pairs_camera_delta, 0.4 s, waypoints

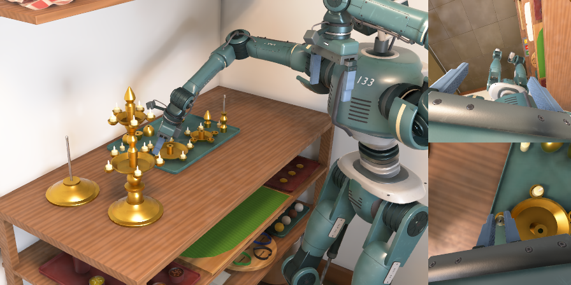R -196 23 1874, -43 79 43, 8 -45 89, 17. L 269 -129 1279, -2 89 45, -44 -41 80, 110. Base. Camera 921, 2 -89 -45

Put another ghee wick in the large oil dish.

R: position x=-1 y=+14 z=+9 rotation rx=+0.4 ry=+0.3 rz=+0.5 grip=-2 | base forward=+0 left=+0 turn_left=+0.0
